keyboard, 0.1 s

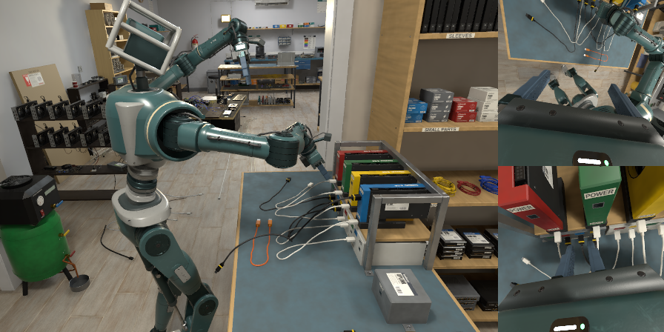R 277 516 1119, 57 82 6, 8 2 -100, 25. L -11 184 1342, 16 90 -41, -9 -40 -91, 110. Base. Camera 1514, -1 39 92, 100 3 0

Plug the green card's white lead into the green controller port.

R> a3 r5 w26 q4 l1
